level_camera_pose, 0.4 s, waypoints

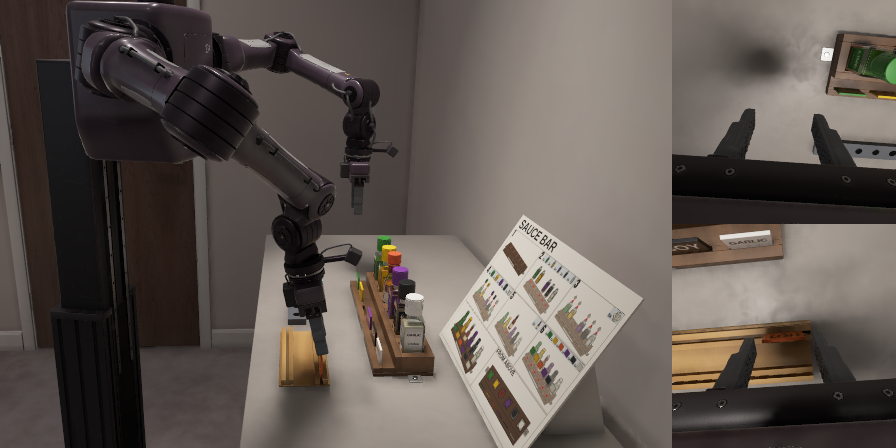R -14 487 962, 21 98 1, 8 0 -100, 58. L 63 375 1482, 0 100 0, 7 0 -100, 58. Base. Camera 1432, 1 27 96, 100 -3 0
R496622490521598501508500400058 L516594621500600500507500400058 B500500500

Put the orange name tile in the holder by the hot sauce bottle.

R496630491521598502508500400058
